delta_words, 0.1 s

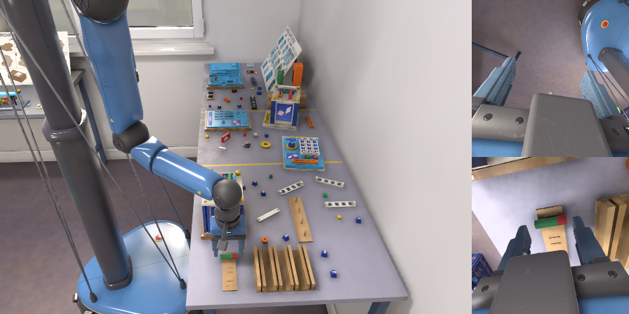R -22 809 625, 0 100 0, 100 0 5, 62. L -501 653 1473, 0 100 0, 30 0 -95, 94. Base. Camera 846, 0 60 80, 100 0 0

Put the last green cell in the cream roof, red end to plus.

R down 13 tipnear 1 close 26 L right 0 B500500500
